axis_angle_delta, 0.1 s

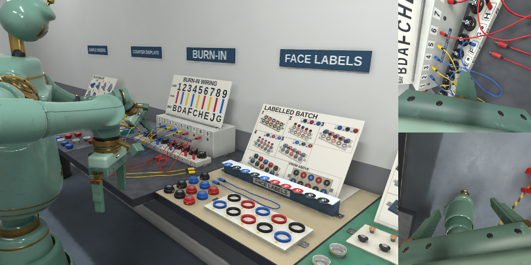R 284 -369 157, -1 0 -100, -54 -84 0, 110. L 529 307 134, 60 23 -77, -66 -40 -63, 0. Base. Camera 227 -1131 528, 34 90 -28, 93 -36 -1

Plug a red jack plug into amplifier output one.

right position: 0.0 0.0 0.0
left position: -0.6 -2.3 0.0; rotation: -0.60 -0.18 0.78 27.8
base: 0.0 0.0 0.0
